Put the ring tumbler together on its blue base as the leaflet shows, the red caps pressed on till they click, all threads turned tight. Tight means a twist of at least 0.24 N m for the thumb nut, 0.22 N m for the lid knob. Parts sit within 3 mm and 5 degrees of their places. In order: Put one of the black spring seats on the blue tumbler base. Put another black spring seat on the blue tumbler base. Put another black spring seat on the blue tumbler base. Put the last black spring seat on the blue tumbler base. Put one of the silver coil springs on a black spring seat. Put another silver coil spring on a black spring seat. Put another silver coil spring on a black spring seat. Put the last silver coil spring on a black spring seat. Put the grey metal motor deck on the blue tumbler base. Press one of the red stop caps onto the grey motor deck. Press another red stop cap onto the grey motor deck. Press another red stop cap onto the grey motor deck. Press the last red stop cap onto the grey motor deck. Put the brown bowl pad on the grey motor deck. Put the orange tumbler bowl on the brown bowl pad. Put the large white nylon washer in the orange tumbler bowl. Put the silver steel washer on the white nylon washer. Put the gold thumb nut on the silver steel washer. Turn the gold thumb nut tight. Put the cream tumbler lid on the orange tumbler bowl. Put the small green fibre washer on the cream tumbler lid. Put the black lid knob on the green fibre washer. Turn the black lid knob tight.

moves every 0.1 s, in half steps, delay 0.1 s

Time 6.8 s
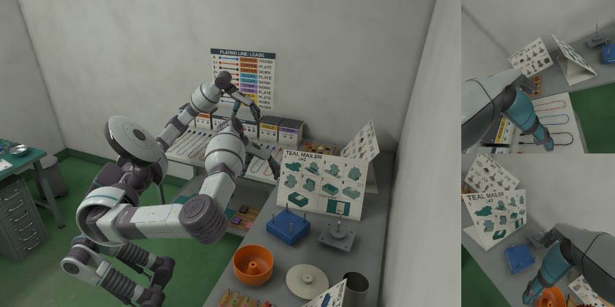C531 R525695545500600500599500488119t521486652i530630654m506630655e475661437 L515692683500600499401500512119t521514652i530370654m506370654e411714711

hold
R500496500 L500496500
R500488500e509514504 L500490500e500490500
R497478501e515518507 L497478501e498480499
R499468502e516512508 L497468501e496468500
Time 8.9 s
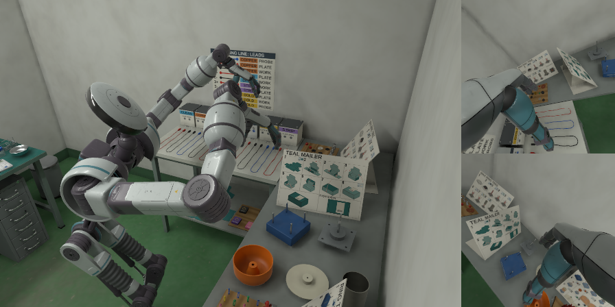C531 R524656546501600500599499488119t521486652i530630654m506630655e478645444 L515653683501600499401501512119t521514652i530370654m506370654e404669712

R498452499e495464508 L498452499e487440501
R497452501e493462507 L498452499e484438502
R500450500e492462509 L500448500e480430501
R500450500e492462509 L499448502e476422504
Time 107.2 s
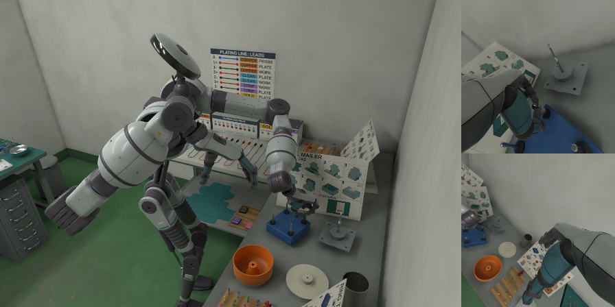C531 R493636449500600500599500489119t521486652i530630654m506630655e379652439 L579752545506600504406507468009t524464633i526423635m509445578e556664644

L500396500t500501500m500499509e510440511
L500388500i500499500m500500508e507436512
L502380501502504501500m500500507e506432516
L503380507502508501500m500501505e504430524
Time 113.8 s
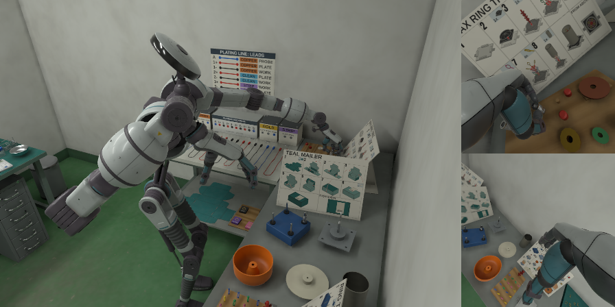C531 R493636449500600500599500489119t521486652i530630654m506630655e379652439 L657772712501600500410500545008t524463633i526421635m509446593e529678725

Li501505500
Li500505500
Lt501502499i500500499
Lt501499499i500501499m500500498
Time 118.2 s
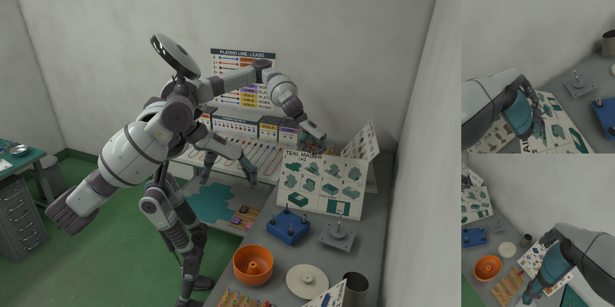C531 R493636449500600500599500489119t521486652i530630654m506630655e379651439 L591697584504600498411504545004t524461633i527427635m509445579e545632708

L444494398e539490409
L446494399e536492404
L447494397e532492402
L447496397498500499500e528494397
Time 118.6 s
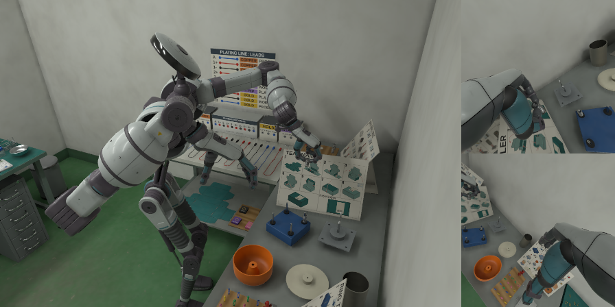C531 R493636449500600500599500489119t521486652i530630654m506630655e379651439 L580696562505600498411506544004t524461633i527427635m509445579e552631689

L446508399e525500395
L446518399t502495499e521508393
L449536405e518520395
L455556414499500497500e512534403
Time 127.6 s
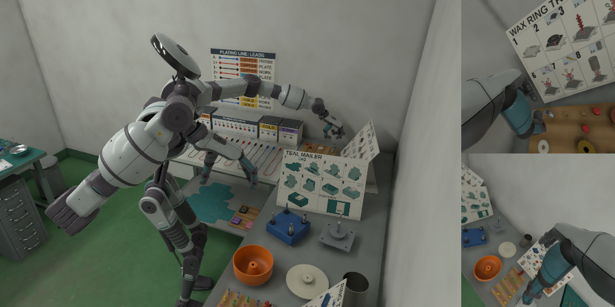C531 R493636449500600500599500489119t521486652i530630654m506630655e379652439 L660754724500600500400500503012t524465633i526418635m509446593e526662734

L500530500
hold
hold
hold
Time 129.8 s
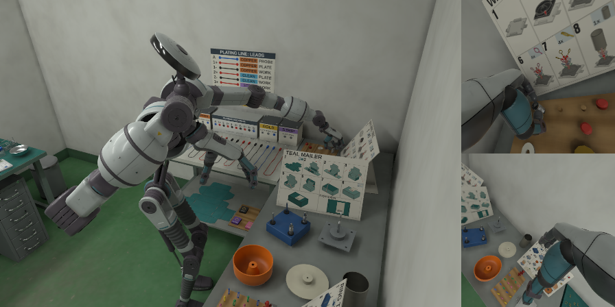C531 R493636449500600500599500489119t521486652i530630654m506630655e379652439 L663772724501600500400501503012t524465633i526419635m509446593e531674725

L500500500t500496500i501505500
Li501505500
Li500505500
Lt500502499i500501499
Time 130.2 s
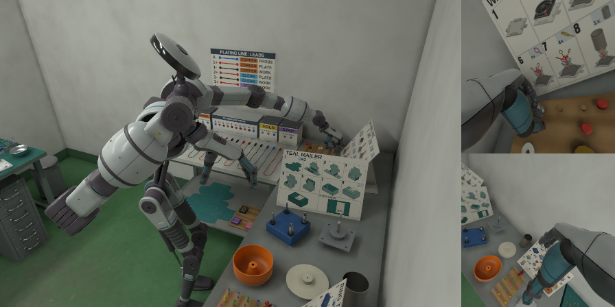C531 R493636449500600500599500489119t521486652i530630654m506630655e379652439 L663771724501600500400501503005t524461634i527425636m509446593e531674725

Lt500499498i500501498m500500498
Lt501496497i501503497m500501496
hold
L500496500t501495499i501505499m500500496
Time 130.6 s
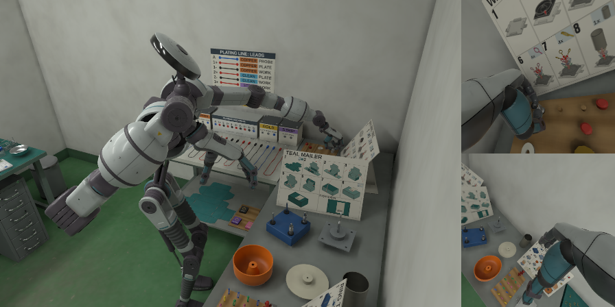C531 R493636449500600500599500489119t521486652i530630654m506630655e379652439 L663772724501600500400501503004t524461632i527426634m509447590e531674725

L500482500m500500496e500480507
L500462500m500500496
L500440500t500495499i500505499m500500496
L498424499t500494498i500505498m500500496
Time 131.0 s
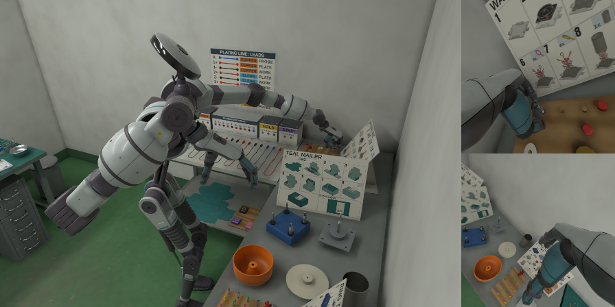C531 R493636449500600500599500489119t521486652i530630654m506630655e379652439 L663766724501600500400501503004t525461633i527427635m509447585e530669728

L498404499500498500500i501506498m500500496
L496392495e483438534
L491388487m500499498e480434535
L486388477500500500500e476436534
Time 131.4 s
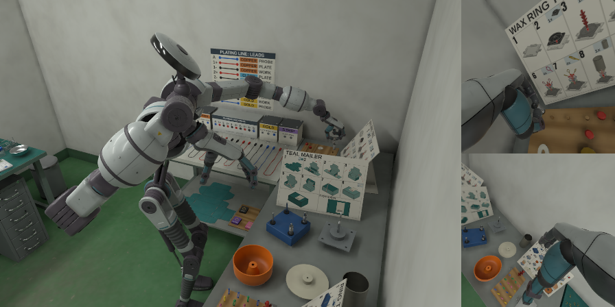C531 R493636450500600500599500489119t521486652i530630654m506630655e379652439 L662747723501600501400501502003t524461633i527427635m509447581e526657735

L476394463e473442535
L468400451500498500500m500498498
L457416434
L450430423
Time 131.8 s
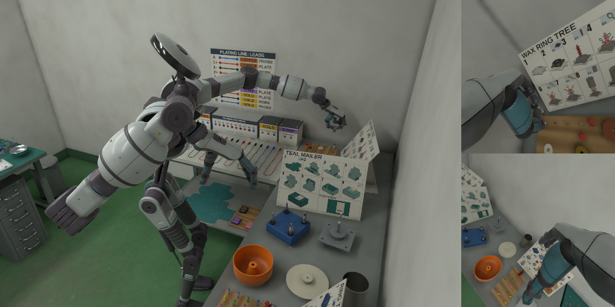C531 R493636449500600500599500489119t521486652i530630654m506630655e379652439 L657726715502600501400502501004t524461633i527427635m509445579e520647742

L446446413e474470522
L442460408500500500500e479474518
L440472402500498500500e485478512
L436484400
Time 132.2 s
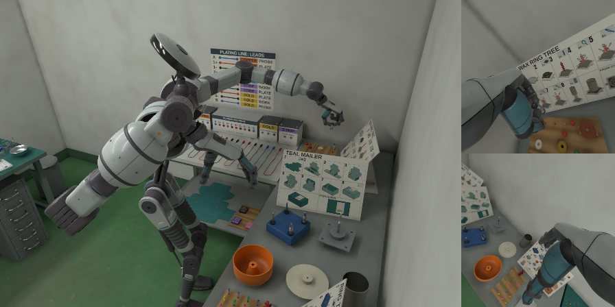C531 R493636449500600500599500489119t521486652i530630654m506630655e379651439 L646715697503600501400503500005t524461633i527427635m509444578e515641747

L438484401
L438484403497500501500
L438484401e506490494
L437486402500498500500e511486490
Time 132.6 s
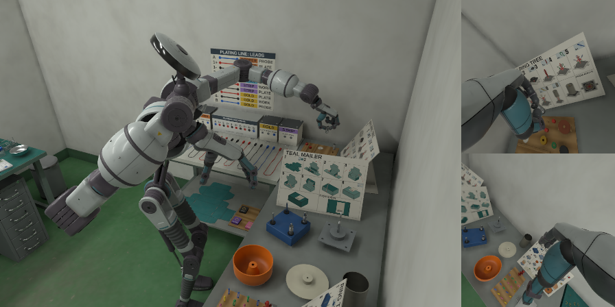C531 R493636449500600500599500489119t521486652i530630654m506630655e379652439 L633712677504600500400504499005t524461633i527427635m509444578e514640747

L438484401e517486485
L438486401t502494498e522492481
L438484401e524490477
L438486401500500500500e530490472
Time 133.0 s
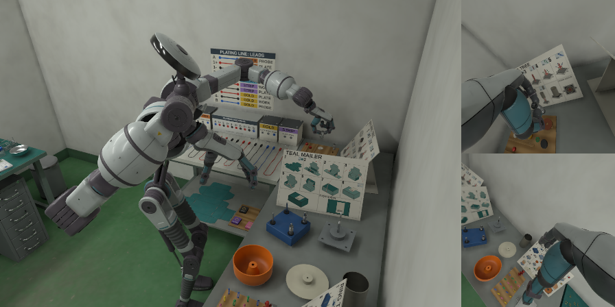C531 R493636449500600500599500489119t521486652i530630654m506630655e379652439 L621709657504600501400504498005t524461633i527427635m509444578e518638744

L438482403e531488470
L437486402e535490463
L438482403500498500500e539488458
L438484401e543486452
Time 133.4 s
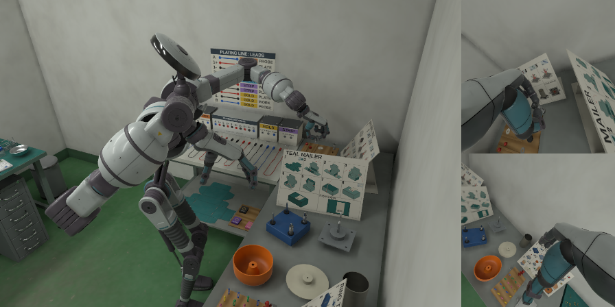C531 R493636450500600500599500489119t521486652i530630654m506630655e379651439 L608705637505600501400505498005t524461633i527427635m509444578e525635737

L438488401e547488445
L440482402500500500500e548484440
L438484403e548484436
L437486402500498500500e550484425
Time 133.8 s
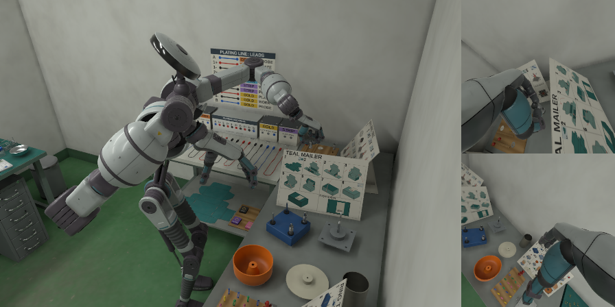C531 R493636449500600500599500489119t521486652i530630654m506630655e380652439 L595702617506600500400506497005t524461633i527427635m509444578e535633725

L438482401e550484418
L438484401e549484413
L438488401500500500500e548488407
L440488402e544488405
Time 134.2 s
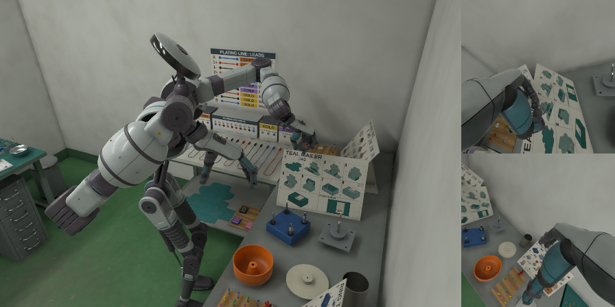C531 R493636449500600500599500489119t521486652i530630654m506630655e379652439 L582699597506600500400506496005t524461633i527427635m509444578e545630708

L438500403e543494397
L438512403500498500500e540502393
L442536408e537518391
L449554417e530530398
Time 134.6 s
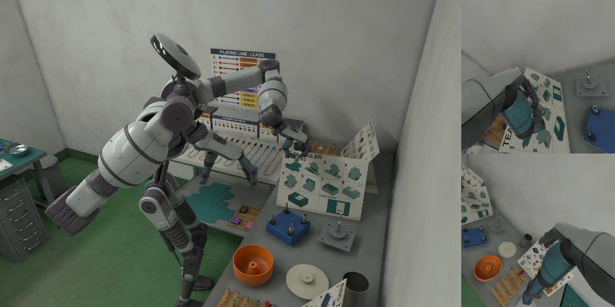C531 R493636450500600500599500489119t521486652i530630654m506630655e379651439 L570700577507600500400507495005t524461633i527427635m509444578e553630686

L458582435501500498500e525548414
L471594453e517558430
L481610471e512566451
L488608485e506566468
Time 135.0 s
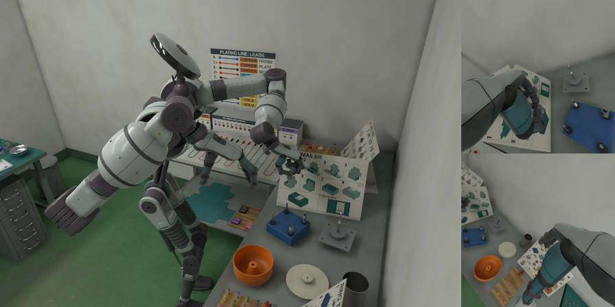C531 R493636449500600500599500489119t521486652i530630654m506630655e379651439 L562717564507600501400507494005t524461633i527427635m509444578e557641671

L496600495498498499500e502562482
L498582499e499550490
L499566502t502495499e499540494
L500550500e500530496
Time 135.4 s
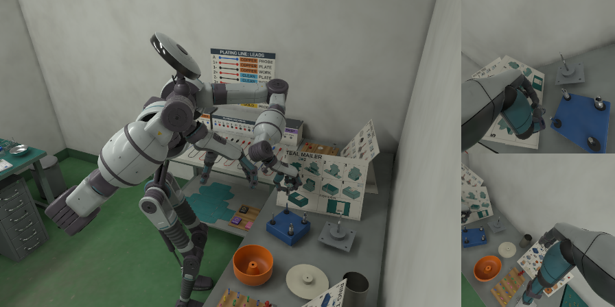C531 R493636449500600500599500489119t521486652i530630654m506630655e379651439 L561736563508600501401508493005t524461633i527427636m509444578e557652668

L500526500
L500510500
hold
hold
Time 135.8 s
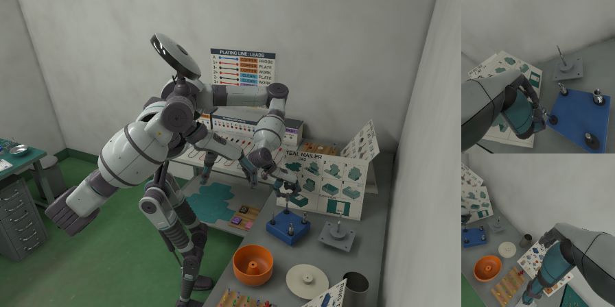C531 R493636449500600500599500489119t521486652i530630654m506630655e379652439 L561741563508600501401508494005t525461634i527427635m509444578e557654668

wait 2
L500508500
L498514499499502502500
L498518499
L500514500500500500500
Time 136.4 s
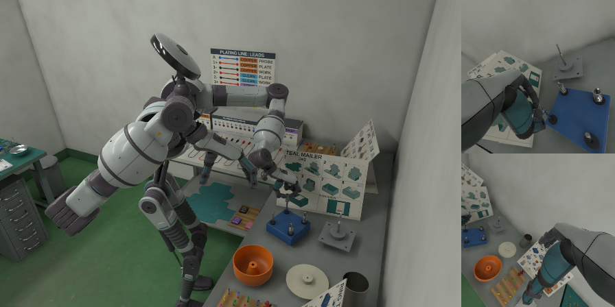C531 R493636449500600500599500489119t521486652i530630654m506630655e379652439 L561743563507600500400507494005t525461634i527427635m509444578e557656668

L500514500
L500514500
L501524498
L500536500e497516493
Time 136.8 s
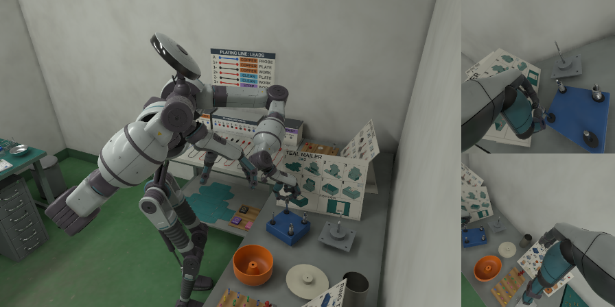C531 R493636449500600500599500489119t521486652i530630654m506630655e379652439 L561746563508600500400508494005t525461634i527427635m509444578e557658667

L500548500e498522492
L500550500e497526493
L500546500e498530496
L502532501e498518496
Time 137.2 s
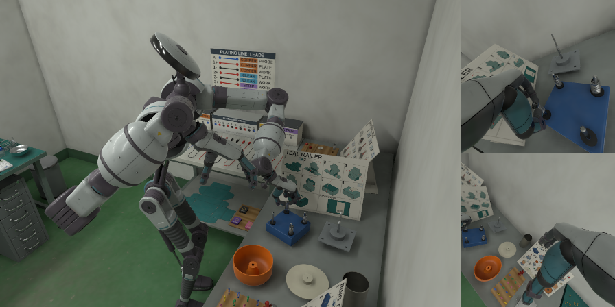C531 R493636449500600500599500489119t521486652i530630654m506630655e379652439 L561756563507600501400507494005t525461634i527427635m509444578e556663666

L499518502e498510499
hold
L500502500
hold
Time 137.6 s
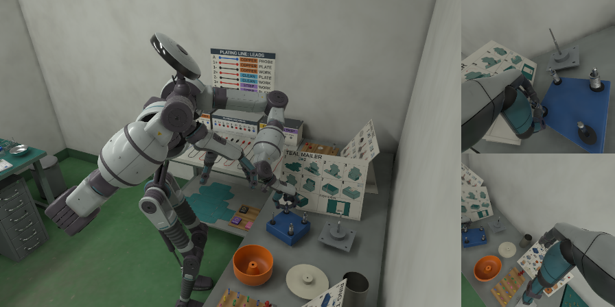C531 R493636449500600500599500489119t521486652i530630654m506630655e379652439 L561759563508600500400508494005t525461633i527427635m509444578e556665665

Lt501496499i500504498
L500500500t500499500i500501500
Lt500501500i500499500
L500498500
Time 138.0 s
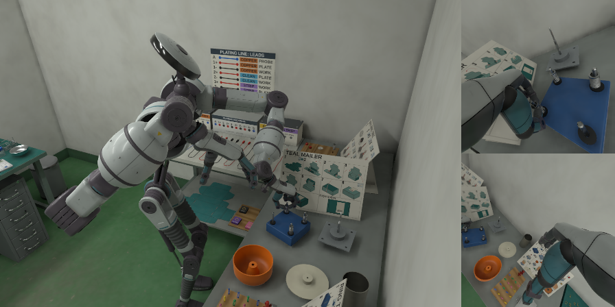C531 R493636449500600500599500489119t521486652i530630654m506630655e379652439 L561759563507600500400507494005t525461633i527427636m509444578e556665665

L500494500t500501500i500499500
L500478500t500501500
L500460500t500503500i500497500
L500436500t500507501i499492499m500501504e505458508
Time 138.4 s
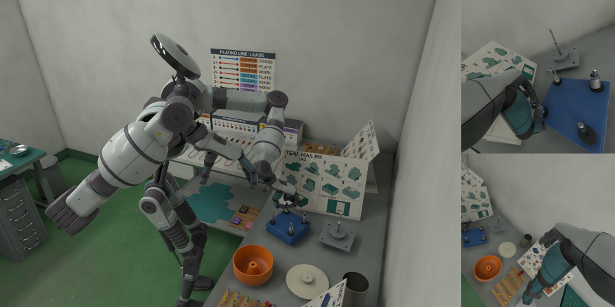C531 R493636449500600500599500489119t521486652i530630654m506630655e379652439 L561756563508600500400508494008t525463634i527425636m509444578e556663666

L500416500t500505500m500502509e506444509
L502396501t500501500i499495500m500502509e504434512
L499390502t500498499m500501509e503434514
L502382501502498501500m500500506e501430513
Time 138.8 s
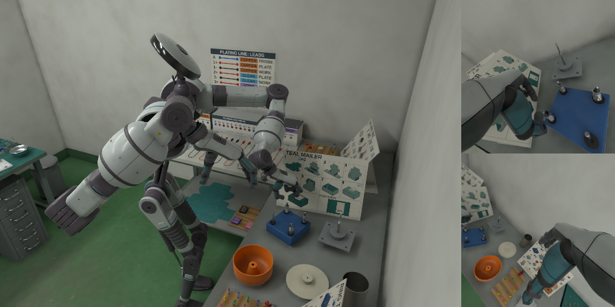C531 R493636449500600500599500489119t521486652i530630654m506630655e379652439 L561738563508600500400508494015t525467634i526418635m509446587e557650669

L504382505t500499500i500501500e499432516
L511384516502496501500m500499502e494432527
L518390531501494503500e490434541
L531402551501492503500e484442561
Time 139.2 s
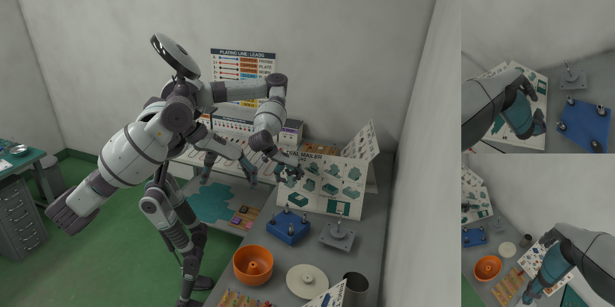C531 R493636449500600500599500489119t521486652i530630654m506630655e379651439 L563714565507600501401507492013t525466633i526418635m509446592e556637675

L544422569501494503500e480454580
L556450586500494500500e473472594
L560476596500494500500e468488601
L564496600500492500500e465500599
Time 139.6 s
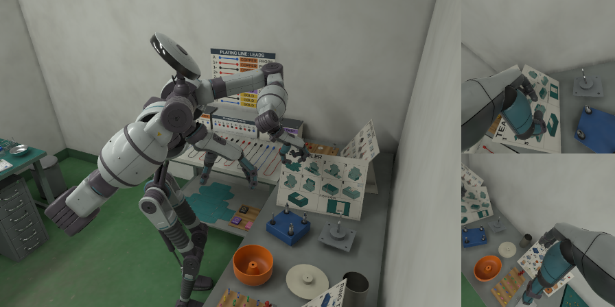C531 R493636449500600500599500489119t521486652i530630654m506630655e379652439 L572700580506600501401506487013t525466634i526419635m509445592e551630693

L562512599501492503500e463510598
L562520599499494502500e461514591
L562522599500494500500e458514587
L562526599500494500500e458516580
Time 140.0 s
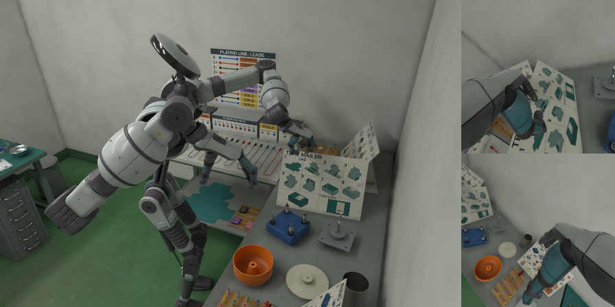C531 R493636449500600500599500489119t521486652i530630654m506630655e379652439 L585702600505600501402505483013t525466634i526419635m509445592e543633712

L560524598500494500500e457516575
L560524598500494500500e457516570
L560524598500494500500e457516563
L562524599500492500500e458516558
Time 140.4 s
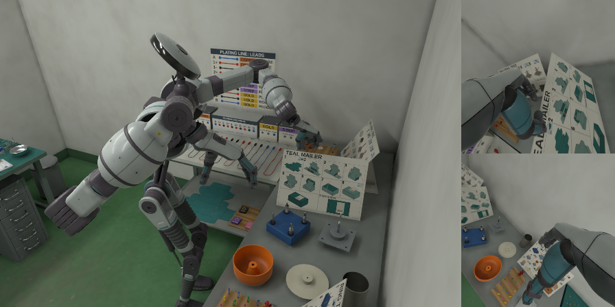C531 R493636450500600500599500489119t521486652i530630654m506630655e379652439 L595707618505600501402505479013t525466634i526419635m509445592e536635723

L562524599500492500500e459514552
L562526599500494500500e463514547
L562524599500494500500e465514544
L562522599498494499500e466514538
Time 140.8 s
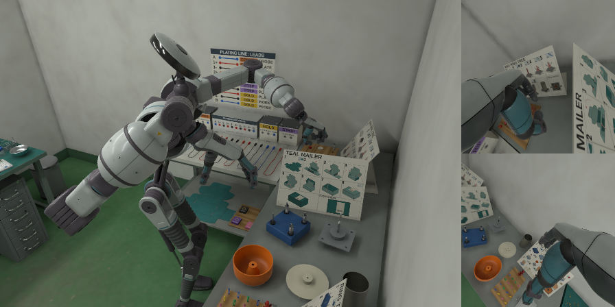C531 R493636449500600500599500489119t521486652i530630654m506630655e379652439 L610713641503600501403504474013t525466634i526419635m509445592e527639736

L562522597498494499500e469512533
L560522598500494500500e474510526
L560526598500492500500e480512520
L562524599500492500500e481512519
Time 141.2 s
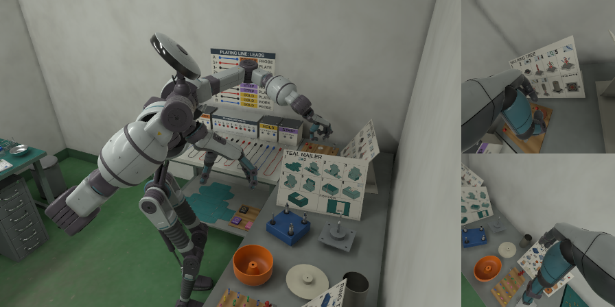C531 R493636450500600500599500489119t521486652i530630654m506630655e379652439 L622717662502600501405503470013t525466634i526419635m509445592e521641741

L562526599500494500500e486512515
L562526599500494500500e492512509
L563524598498494499500e494510506
L562522597499494497500e499510502
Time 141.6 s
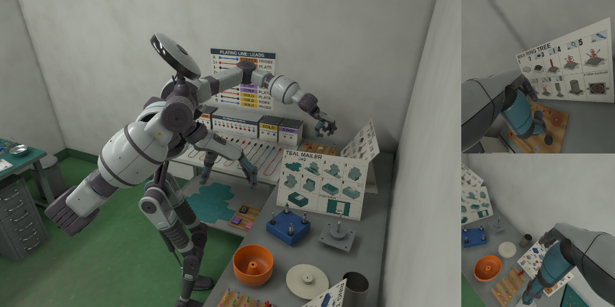C531 R493636449500600500599500489119t521486652i530630654m506630655e379652439 L635722682501600501406501466013t525466634i526419635m509445592e519643743

L560524598501494498500e505512496
L560528598500494500500e510516492
L563522598500494500500e513514487
L563524598501492498500e519516481
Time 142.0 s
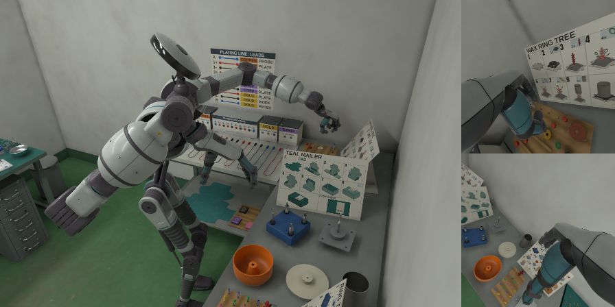C531 R493636449500600500599500489119t521486652i530630654m506630655e379652439 L647727702501600500408501462013t525466634i526419635m509445592e521646741

L562526597501492498500e522518476
L561536594500494500500e529526469
L559544590500494500500e534532462
L550566577501494498500e537544457
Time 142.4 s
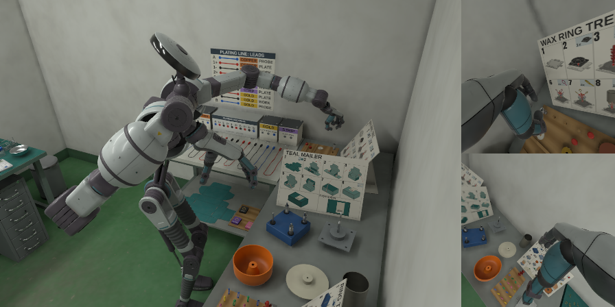C531 R493636449500600500599500489119t521486652i530630654m506630655e379652439 L659733722500600500409500458013t525466634i526419635m509445592e527651735

L543578563501494498500e536550452
L529586540501494498500e533554452
L518582524501494498500e525550457
L509568508
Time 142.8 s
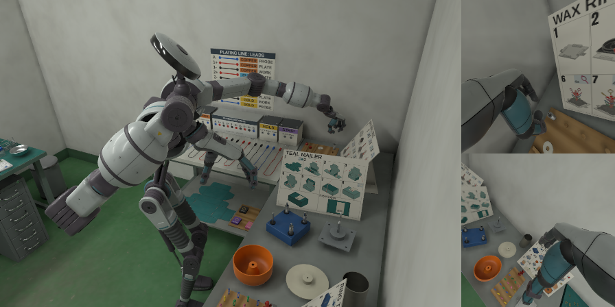C531 R493636450500600500599500489119t521486652i530630654m506630655e379652439 L667749734499600499411499454013t525466634i526419635m509445592e534661726

L503552502501498498500
L501530498501498498500
hold
hold
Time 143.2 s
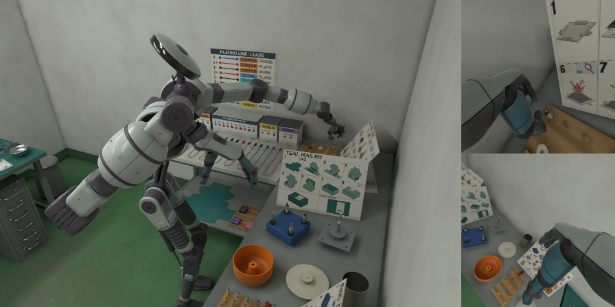C531 R493636449500600500599500489119t521486652i530630654m506630655e379652439 L668758735500600500412500452013t525466634i526419635m509445592e535665722

hold
hold
L500520500
L501540498
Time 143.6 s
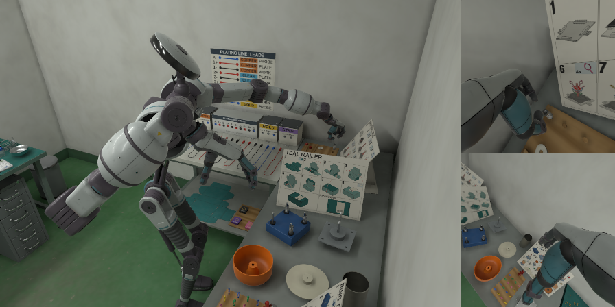C531 R493636449500600500599500489119t521486652i530630654m506630655e379651439 L668758735500600500412500452013t525466634i526419635m509445592e535666722

L501550498
L503542499
L502536501
L498534499
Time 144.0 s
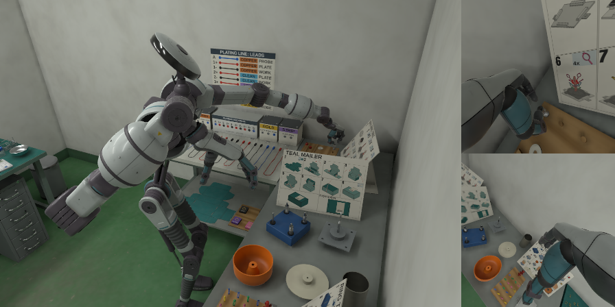C531 R493636449500600500599500489119t521486652i530630654m506630655e379652439 L668767735500600500412500452013t525466634i526419635m509445592e537672717

L500524500
L501516498
hold
hold
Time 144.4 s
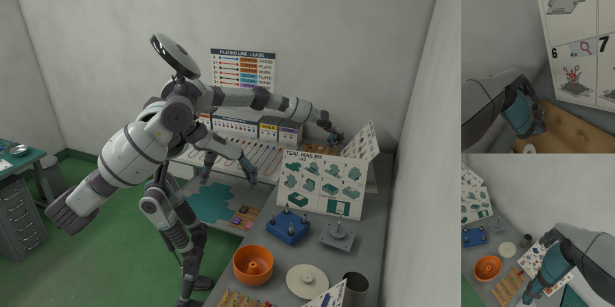C531 R493636449500600500599500489119t521486652i530630654m506630655e379652439 L668771735500600500412500452013t525466634i526419635m509445592e537675715

hold
hold
hold
Lt499497500i500504500
Lt500495500i501505500
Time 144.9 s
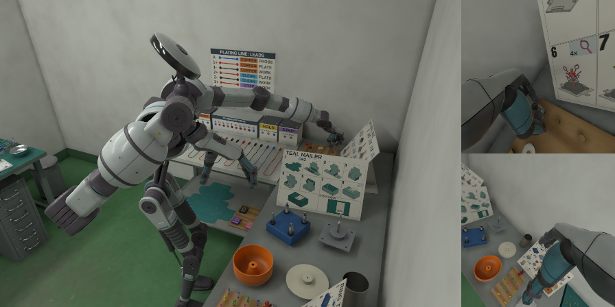C531 R493636449500600500599500489119t521486652i530630654m506630655e379652439 L668771735500600500412500452013t524466634i526419635m509445592e537675715

Li501505500
Li501505500
Li500505500
Lt500503500i500501500
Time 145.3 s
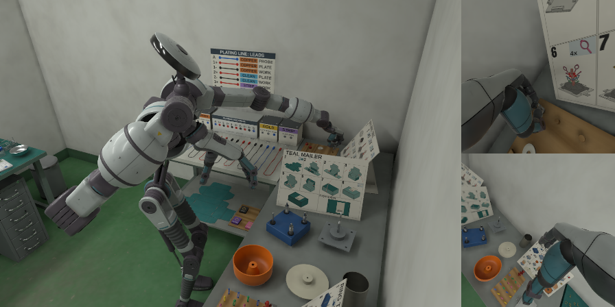C531 R493636449500600500599500489119t521486652i530630654m506630655e379652439 L668771735500600500412500452006t524462634i527425636m509445592e537675715

Lt500500499i500501499
Lt500497498i500502498m500500496
Lt500495497i500504497
Li501504498m500500496
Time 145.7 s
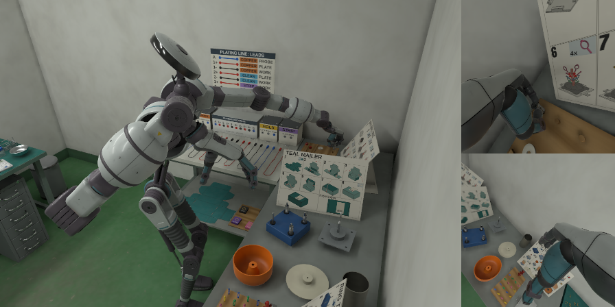C531 R493636449500600500599500489119t521486652i530630654m506630655e379652439 L668771735500600500412500452006t524462633i527426635m509445589e537675715

Lt500495498i501506498m500500496
Li501505499m500500496
Lt501496499m500500496
Lt501495499m500500496
